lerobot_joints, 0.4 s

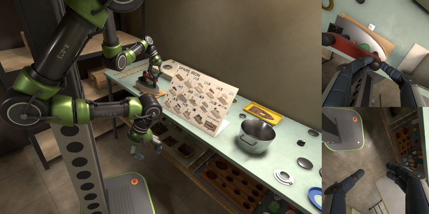R joints -3 -48 130 0 -104 1, 161 -217 152, 31 1 -95, 95 4 31, 49, tips 0 -34 146, 12 32 147, -12 32 147. L joints 47 -1 97 40 -92 95, 390 451 145, 0 1 -100, 76 -65 0, 15, tips 0 18 145, 12 -13 146, -12 -17 146. Torso joints 827. Base. Camera 13 -731 775, 28 76 -59, 95 -31 4
{"right_j1.pos": -2.9, "right_j2.pos": -48.2, "right_j3.pos": 130.2, "right_j4.pos": 0.2, "right_j5.pos": -104.1, "right_j6.pos": 0.7, "right_grip.pos": 39, "right_thumb_x.pos": 0.0, "right_thumb_y.pos": -33.9, "right_thumb_z.pos": 145.8, "right_index_x.pos": 11.5, "right_index_y.pos": 32.5, "right_index_z.pos": 146.7, "right_middle_x.pos": -11.5, "right_middle_y.pos": 32.5, "right_middle_z.pos": 146.7, "left_j1.pos": 47.0, "left_j2.pos": -1.2, "left_j3.pos": 96.7, "left_j4.pos": 39.8, "left_j5.pos": -92.2, "left_j6.pos": 95.0, "left_grip.pos": 12, "left_thumb_x.pos": 0.0, "left_thumb_y.pos": 17.5, "left_thumb_z.pos": 145.4, "left_index_x.pos": 11.5, "left_index_y.pos": -13.4, "left_index_z.pos": 146.3, "left_middle_x.pos": -11.5, "left_middle_y.pos": -16.7, "left_middle_z.pos": 146.4, "t1.pos": 827.0, "forward.pos": 0.0, "left.pos": 0.0, "turn_left.pos": 0.0}

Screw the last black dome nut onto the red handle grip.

{"right_j1.pos": -2.9, "right_j2.pos": -48.2, "right_j3.pos": 130.2, "right_j4.pos": 0.1, "right_j5.pos": -104.1, "right_j6.pos": 0.6, "right_grip.pos": 39, "right_thumb_x.pos": 0.0, "right_thumb_y.pos": -34.2, "right_thumb_z.pos": 145.9, "right_index_x.pos": 11.5, "right_index_y.pos": 32.8, "right_index_z.pos": 146.7, "right_middle_x.pos": -11.5, "right_middle_y.pos": 32.8, "right_middle_z.pos": 146.7, "left_j1.pos": 46.5, "left_j2.pos": 3.7, "left_j3.pos": 91.2, "left_j4.pos": 38.8, "left_j5.pos": -108.0, "left_j6.pos": 75.3, "left_grip.pos": 0, "left_thumb_x.pos": 0.0, "left_thumb_y.pos": 4.6, "left_thumb_z.pos": 140.4, "left_index_x.pos": 11.5, "left_index_y.pos": -5.4, "left_index_z.pos": 143.3, "left_middle_x.pos": -11.5, "left_middle_y.pos": -7.7, "left_middle_z.pos": 143.5, "t1.pos": 827.0, "forward.pos": -0.1, "left.pos": 0.1, "turn_left.pos": 0.0}
